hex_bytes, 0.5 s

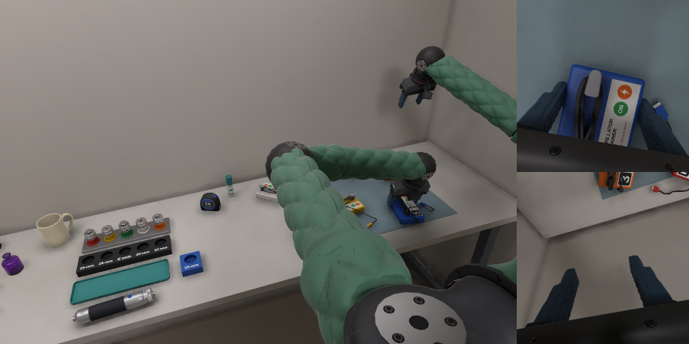R 526 557 1279, -3 89 46, -98 6 -17, 60. L 445 819 1017, -3 93 36, 100 1 6, 79. Camera 845, -4 54 84, 100 8 0

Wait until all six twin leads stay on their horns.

8018017FB80080080075282A8037A8800800800119
